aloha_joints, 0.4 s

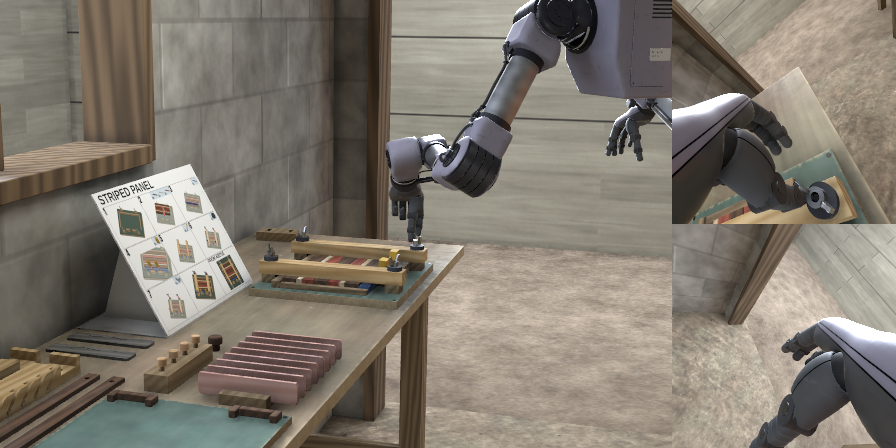R joints 6 20 122 17 -90 10, 480 -339 237, 0 0 -100, 100 0 0, 96, tips 15 -12 123, 26 105 124, 5 106 125, -16 106 122, -40 102 103. L joints -20 35 119 45 -59 -20, 370 340 95, 0 0 -100, -84 54 0, 46, tips 13 -13 125, 23 -74 125, 5 -74 125, -11 -40 66, -27 -37 59. Torso joints 582. Base. Camera -1737 1396 597, 91 -37 -20, -38 -93 1
[-0.354, 0.609, 2.069, 0.779, -1.021, -0.345, 0.48, 0.013, -0.013, 0.125, 0.023, -0.074, 0.125, 0.005, -0.074, 0.125, -0.011, -0.040, 0.066, -0.027, -0.037, 0.059, 0.105, 0.347, 2.133, 0.295, -1.565, 0.182, 1.00, 0.015, -0.012, 0.123, 0.026, 0.105, 0.124, 0.005, 0.106, 0.125, -0.016, 0.106, 0.122, -0.040, 0.102, 0.103, 0.582, 0.000, 0.000, 0.000]

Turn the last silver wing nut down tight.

[-0.443, 0.506, 2.157, 0.573, -1.018, -0.192, 0.37, 0.015, -0.024, 0.124, 0.023, -0.073, 0.125, 0.005, -0.074, 0.125, -0.012, -0.040, 0.066, -0.027, -0.037, 0.059, 0.102, 0.350, 2.135, 0.298, -1.564, 0.184, 1.00, 0.015, -0.012, 0.123, 0.026, 0.105, 0.124, 0.005, 0.106, 0.125, -0.016, 0.106, 0.122, -0.040, 0.102, 0.103, 0.582, 0.000, 0.000, 0.000]
